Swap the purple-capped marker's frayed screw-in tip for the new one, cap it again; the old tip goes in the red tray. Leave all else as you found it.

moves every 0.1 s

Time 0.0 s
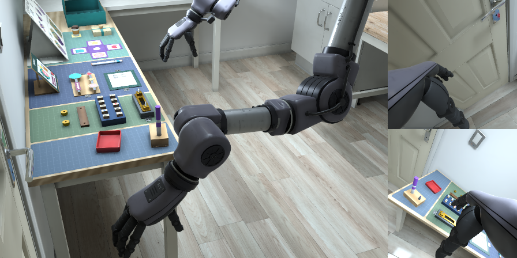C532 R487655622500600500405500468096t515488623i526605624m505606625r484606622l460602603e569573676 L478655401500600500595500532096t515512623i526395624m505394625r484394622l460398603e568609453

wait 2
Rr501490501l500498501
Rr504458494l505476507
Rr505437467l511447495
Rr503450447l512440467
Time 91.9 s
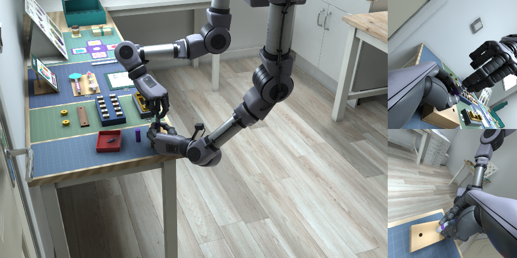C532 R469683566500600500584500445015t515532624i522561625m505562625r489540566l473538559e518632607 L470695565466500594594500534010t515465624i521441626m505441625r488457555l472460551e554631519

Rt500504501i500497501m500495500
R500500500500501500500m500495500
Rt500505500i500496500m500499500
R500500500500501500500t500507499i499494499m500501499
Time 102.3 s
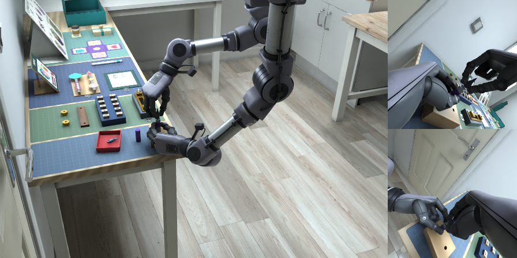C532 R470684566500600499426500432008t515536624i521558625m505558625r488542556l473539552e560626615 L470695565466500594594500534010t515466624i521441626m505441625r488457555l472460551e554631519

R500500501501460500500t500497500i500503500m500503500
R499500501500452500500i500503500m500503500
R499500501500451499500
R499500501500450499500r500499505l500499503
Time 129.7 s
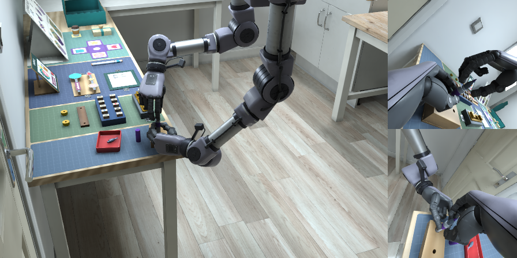C532 R469683566501600500481500402033t515523624i523571625m505571626r489540566l473537559e543631621 L470695564466500594594500534010t515466624i521442626m505442625r488457556l472460551e554631519

R499479501500501500500 Lt503469487i498521490
R494480502500505500500
R488487503500509500500
R479507503500516500500
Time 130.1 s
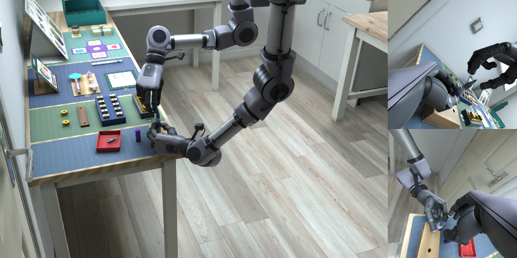C532 R467676567500600500474500403033t515523624i523571625m505571626r489540566l473537559e542631623 L470695564466500594594500534010t514467624i521443625m505442625r488457556l472460551e554631519

R473528504500521500500
R471536505500523501500
R472536506501522501500
R478528504501518501500
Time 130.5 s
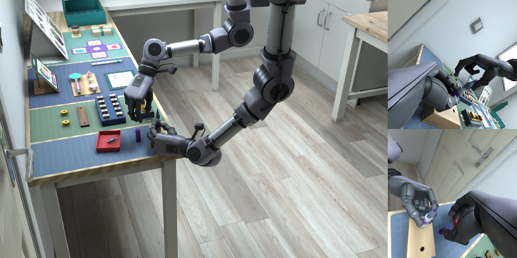C532 R457687569500600500448500414033t515523624i523571625m505571626r489540566l473537559e538631622 L470695564466500594594500534010t514467624i521443625m505443625r488457556l472460551e554631519

R484520502500513501500
R492511501500507501500
hold
R500501500
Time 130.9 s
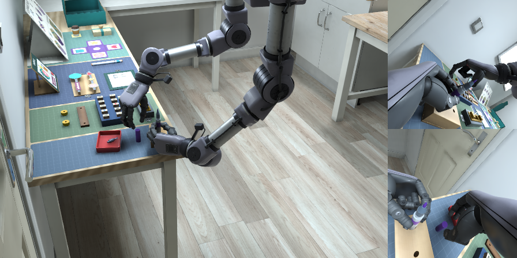C532 R451694570500600500436500424033t515523624i523571625m505571626r489540566l473537559e536632621 L470695564466500594594500534010t514467624i521443625m505443625r488457556l472460551e554631519

hold
R500502500
R501511500
R501520500
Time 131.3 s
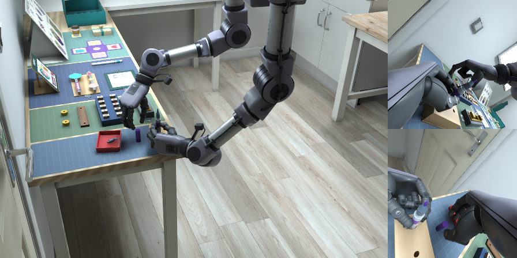C532 R451696570500600500436500423033t515523624i523571625m505571626r489540566l473537559e536632621 L470695564466500594594500534010t514467624i521443625m505443625r488457556l472460551e554631519

R501524499500501500500
R501520499
R501512500
hold
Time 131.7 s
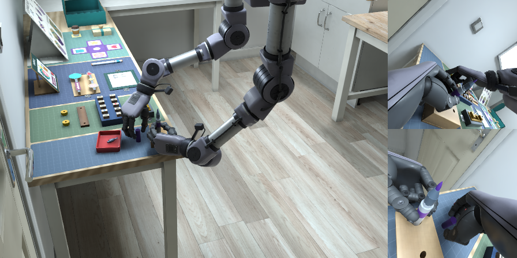C532 R451704569500600500435500424033t515523624i523571625m505571626r489540566l473537559e535632619 L470695564466500594594500534010t514467624i521443625m505443625r488457556l472460551e554631519

hold
R500500500
Rt500502500i500499500m500497499
Rt500505500i500496500m500494499
R500500500500499500500i500496500
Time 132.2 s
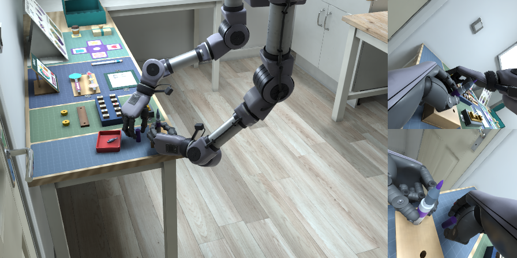C532 R451704569500600500435500424026t515526624i522568625m505567625r489540566l473537559e535632619 L470695564466500594594500534010t514468624i521443625m505443625r488457556l472460551e554631519

Rt500504500i500496500m500495500
Rt500504500i500496500m500496500
Ri500496500m500496500
Rt500503500i500495500m500496500
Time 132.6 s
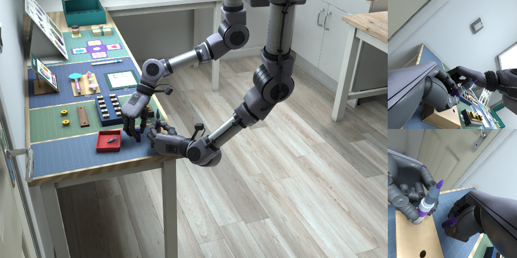C532 R451704569500600500436500423017t515531624i522564625m505561625r489540566l473537559e535632619 L470695564466500594594500534010t514468624i521443625m505443625r488457556l472460551e554631519

Rt500504500i500495500m500496500
Rt500504500i500495500m500496500
Rt500499500i500499500m500496500
Rm500496500
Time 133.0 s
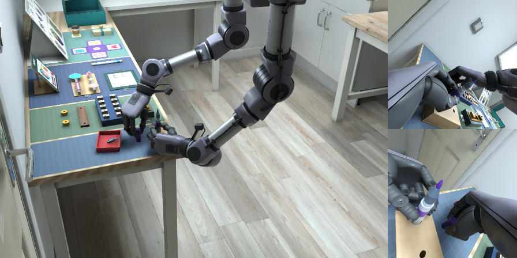C532 R451704569500600500436500423013t514531625i522561626m505557625r489540566l473537559e535632619 L470695564466500594594500534010t514468624i521443625m505443625r488457556l472460551e554631519

Rm500495500
Rm500498500
Rt501508498i500496499m500499499r500500499
Rt501512497i500494498m500497497r500500497l500500497
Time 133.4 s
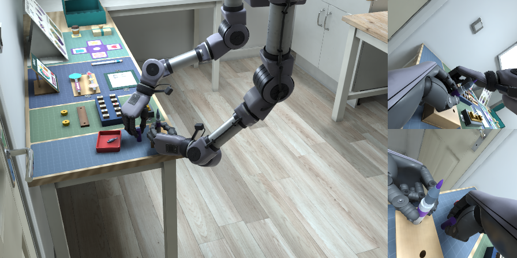C532 R451704569500600500436500423011t515531624i522560625m505554625r489540566l473537559e535632619 L470695564466500594594500534010t514468624i521443625m505443625r488457556l472460551e554631519

hold
Rt501511497i499493498m500496498r500500497
Rt502513496i499492497m500495498r500500497l500500498
Rt502514496i499491497l500500498
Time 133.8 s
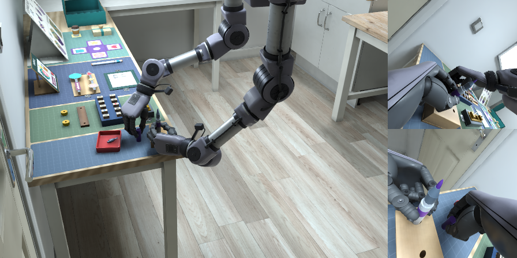C532 R451704569500600500436500423007t514534624i522560625m505552624r489540561l473538556e535632619 L470695564466500594594500534010t514468624i521443625m505443625r488457556l472460551e554631519

Rt502515495i499490496m500495498r500500497l500500498
Rt502515495i499489496l500501498
Ri499488496r500501497l500501498
R500498500t503516494l500501498
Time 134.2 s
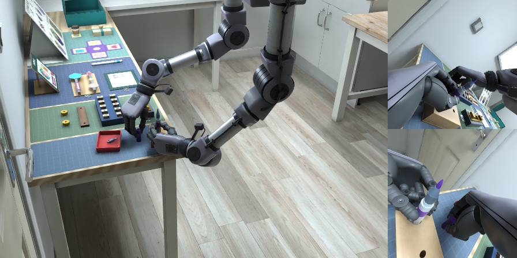C532 R451704569500600500436500423006t514535624i522560625m505552623r488541558l473538553e535632619 L470695564466500594594500534010t514468624i521443625m505443625r488457556l472460551e554631519

R501488500500499500500r500501498l500501498
R504476500500497500500t503517494i499487495r500501499
R511465498500492500500i499486495r500501499l500501499 Lt505468486m500513493
R518458497500487500500t503518494i499485495m500496498r500501499l500501499
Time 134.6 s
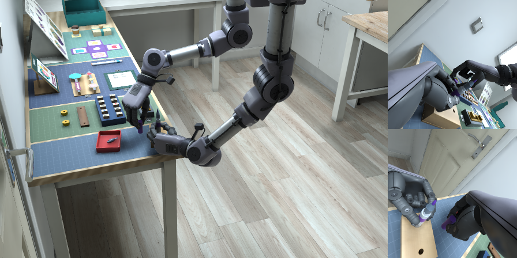C532 R454693569499600500442500419006t514535623i522561625m505551623r488542556l472540551e538632621 L470695564466500594594500534010t514468624i521443625m505443625r488457556l472460551e554631519

R521454496500484500500t503519493i499484494m500495498r500501499
R522453496500482500500t503520493
R521453496500482499500
R521454496500483499500
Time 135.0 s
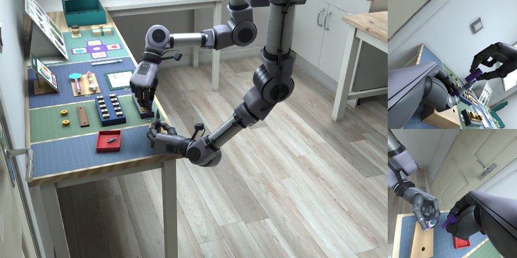C532 R462675568498600500461500408005t514536624i522561626m505551623r488543556l472540551e542631623 L470695564466500594594500534010t514468624i521443625m505443625r488457556l472460551e554631519

R522461496499483499500
R521473496499483499500
R513494497500489499500
R504512498
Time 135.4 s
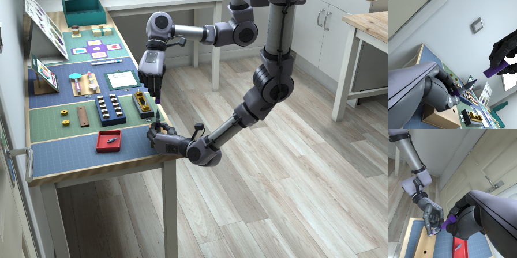C532 R470664566498600500481499402005t514536624i522561626m505551623r488543556l472540551e543631622 L470695564466500594594500534010t514468624i521443625m505443625r488457556l472460551e554631519

R501513500
hold
R500501500i499483494m500497499
hold
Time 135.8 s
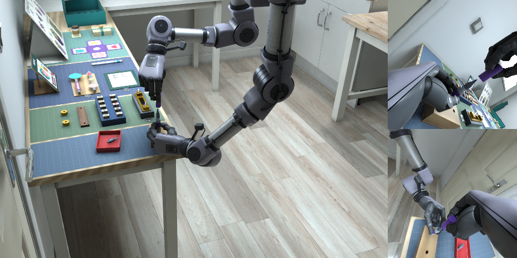C532 R470668566499600500482500402005t514536624i522561626m505551624r488543556l472540551e543631622 L470695564466500594594500534010t515468624i521443625m505443625r488457556l472460551e554631519

hold
R499502501499500499500
R498504501497500498500
R498505501497500497500
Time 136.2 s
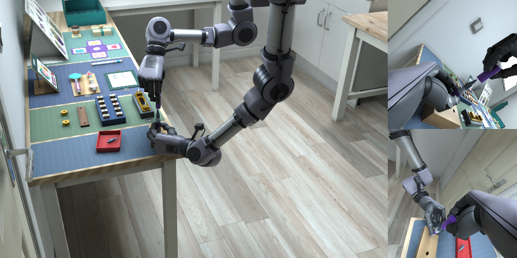C532 R470669566501600497482498402005t514536624i522561626m505551624r488543556l472540551e542631623 L470695564466500594594500534010t515468624i521443625m505443625r488457556l472460551e554631519

R498505501497500497500
R498505501497499498500
R498505501497499498500t504519493i499482493
R499505500497500498500
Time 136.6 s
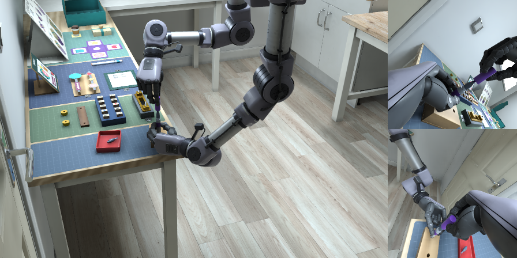C532 R469671566505600493482494402005t514536624i522561626m505551624r488543556l472540551e540631625 L470695564466500594594500534010t515468624i521443625m505443625r488457556l472460551e554631519

R499505500
R500506500499500499500
R500505500
R500505500
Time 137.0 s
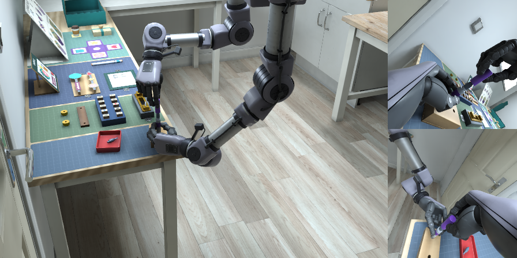C532 R469673566506599491482493402005t514536624i522561626m505551624r488543556l472540551e539631626 L470695564466500594594500534010t515468624i521443625m505443625r488457556l472460551e554631519

R500506500
R500506500
R500506500m500498499
R500505500
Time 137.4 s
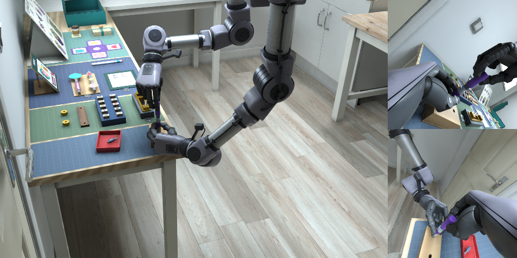C532 R469676566506599492482493402005t514536624i522561626m505551624r488543556l472540551e539631625 L470695564466500594594500534010t515468624i521443625m505443625r488457556l472460551e554631519

R500505500
R500505500
R501506500
R501506500
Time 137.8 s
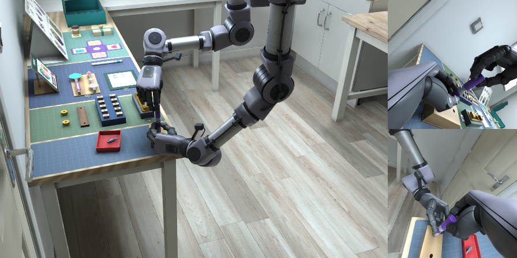C532 R469678566506599492482493402005t514536624i522561626m505551624r488543556l472540551e540631625 L470695564466500594594500534010t515468624i521443625m505443625r488457556l472460551e554631519

R500506500
R500505500
R500505500i498481492
R501506500
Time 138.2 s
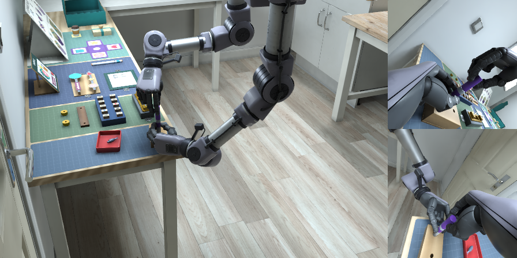C532 R468680566506599491482492402005t514536624i522561626m505551624r488543556l472540551e540631625 L470695564466500594594500534010t515468624i521443625m505443625r488457556l472460551e554631519

R501507500
Rm500499500
hold
R501505501
Lt503468486
R501500500500500500500
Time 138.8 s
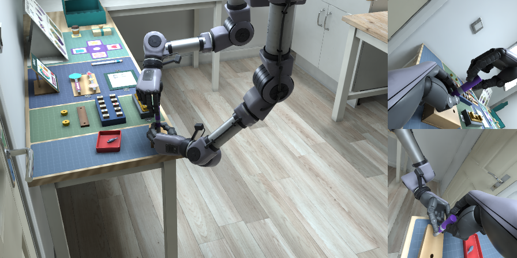C532 R468680566506599491482492402005t514536624i522560626m505551624r488543556l472540551e540631624 L469695564466500594594500534010t515468624i521443625m505443625r488457556l472460551e554631519

hold
hold
hold
R500501500
R500500500
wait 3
Rt504515495i499485494m500500501 Lt503475491i499515494m500510496
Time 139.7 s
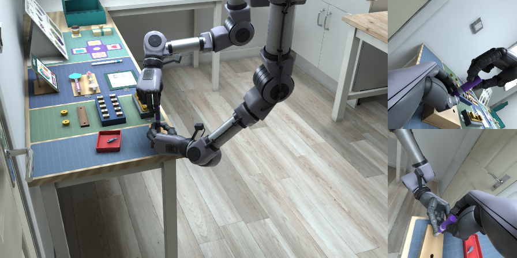C532 R469680566506599491482492402005t514536624i522560626m505551624r488543556l472540551e540631625 L470695564466500594594500534010t514467624i521443625m505443625r488457556l472460551e554631519

R501503500t501505498i500495498m500500501 Lt501491498i500505498m500503499
R501506501t500499500i500501500m500500499 Lt500501500i500499500m500499500
R501505501501500500500m500501499
Ri500501500m500502500
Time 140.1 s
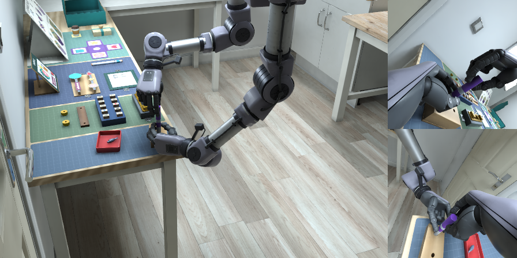C532 R469681566506599492482493402008t514534624i522562626m505551624r488543556l472540551e540631625 L470695564466500594594500534014t515470625i521441625m505441625r488457556l472460551e554631519

Rt500499500 Lt500500499i500499500m500499500
R500501500t500497500i500502500m500504501 Lt500502500i500497500m500497500
Rt500493500i501506500m500510501r500499503l500499502 Lt500505500i501492500m500493500r500501503l500501502
Rt501490500i501509499m500515500r500499505l500499504 Lt500508500i501490500m500490500r500502506l500501504
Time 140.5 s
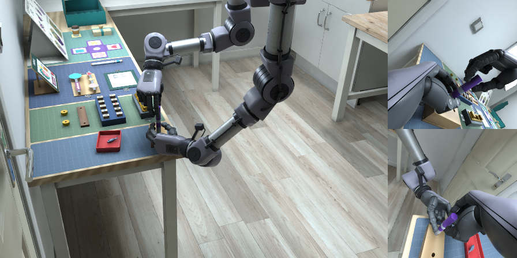C532 R469682566506600492482493402019t514529624i522567626m505559625r488542557l472539552e540631624 L470695564466500594594500534023t514473625i522436625m505436625r488458558l472460552e554631519

Rt501490500i501508499m500515500r500499505l500499505 Lt500508500i501490500m500490500r500503507l500501504
Rt500495500i500504500r500499506l500499505 Lt500504500r500501505l500501505
Ri500500501r500499505l500499504 Lr500500504
Ri500499500r500499504l500499503 Lr500500503l500501503
